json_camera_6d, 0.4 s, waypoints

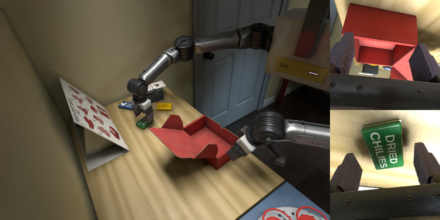R -109 31 1021, 11 78 61, 79 30 -53, 80. L 273 140 714, -16 51 84, -81 42 -41, 84. Base. Camera 694, -10 -78 -62
{"right": {"position": [-0.109, 0.031, 1.021], "rotation": [0.601, -0.545, 0.585, 0.791, 0.303, -0.531], "gripper": 0.080}, "left": {"position": [0.273, 0.140, 0.714], "rotation": [0.567, 0.747, -0.348, -0.809, 0.425, -0.406], "gripper": 0.084}, "base": [0.000, 0.000, 0.000]}

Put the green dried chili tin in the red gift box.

{"right": {"position": [-0.109, 0.061, 1.036], "rotation": [0.597, -0.544, 0.590, 0.796, 0.308, -0.522], "gripper": 0.080}, "left": {"position": [0.273, 0.140, 0.715], "rotation": [0.567, 0.747, -0.347, -0.809, 0.426, -0.405], "gripper": 0.084}, "base": [0.000, 0.000, 0.000]}
